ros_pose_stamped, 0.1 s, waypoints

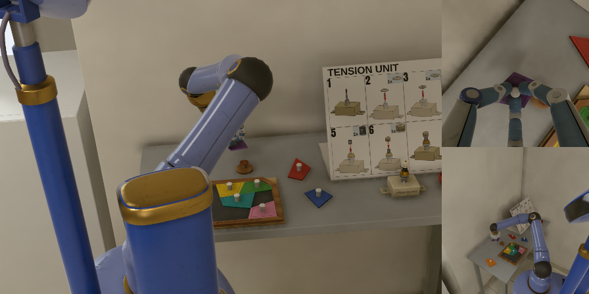R 528 -312 73, 20 -43 -88, -97 4 -24, 10, tips 0 -14 146, 12 7 146, -11 6 146. Camera -951 114 994, 82 -22 -52, -29 -95 -7
pose: {position: {x: 0.5275, y: -0.3118, z: 0.0734}, orientation: {x: 0.652, y: -0.717, z: 0.235, w: 0.075}}
gripper: {position: 0.0105}
thumb: {thumb_x: 0.0000, thumb_y: -0.0136, thumb_z: 0.1461}
index: {index_x: 0.0119, index_y: 0.0068, index_z: 0.1461}
middle: {middle_x: -0.0108, middle_y: 0.0061, middle_z: 0.1457}

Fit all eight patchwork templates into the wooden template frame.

pose: {position: {x: 0.5055, y: -0.3155, z: 0.0734}, orientation: {x: 0.710, y: -0.661, z: 0.236, w: 0.055}}
gripper: {position: 0.0000}
thumb: {thumb_x: 0.0000, thumb_y: -0.0095, thumb_z: 0.1443}
index: {index_x: 0.0065, index_y: 0.0029, index_z: 0.1432}
middle: {middle_x: -0.0057, middle_y: 0.0034, middle_z: 0.1436}
